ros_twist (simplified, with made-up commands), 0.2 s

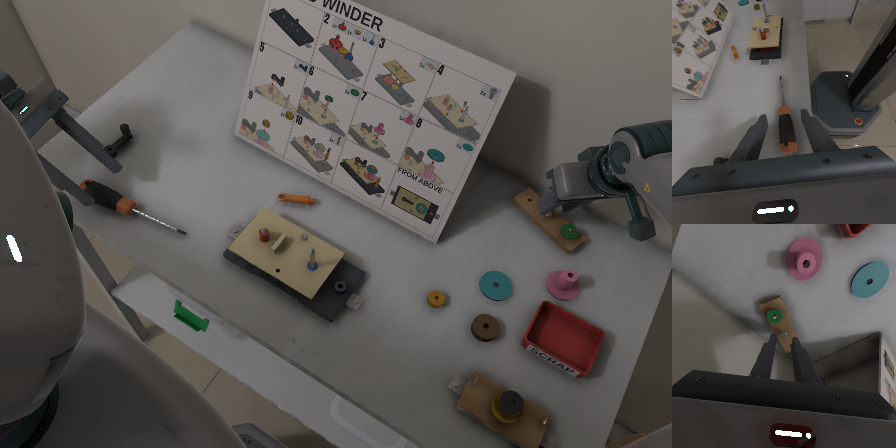R 741 -225 55, 26 22 -94, -65 76 0, 28. L 358 413 60, 10 -69 -72, -99 -15 0, 62. Base. Camera 79 -203 850, 46 27 -85, 55 -84 3

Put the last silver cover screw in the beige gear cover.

right_twist: {linear: {x: 0.001, y: 0.002, z: -0.001}, angular: {x: 0.00, y: 0.00, z: 0.00}}
right_gripper: {position: 0.028}
left_twist: {linear: {x: 0.000, y: 0.000, z: 0.000}, angular: {x: 0.00, y: 0.00, z: 0.00}}
left_gripper: {position: 0.062}
cmd_vel: {linear: {x: 0.000, y: 0.000}, angular: {z: 0.00}}
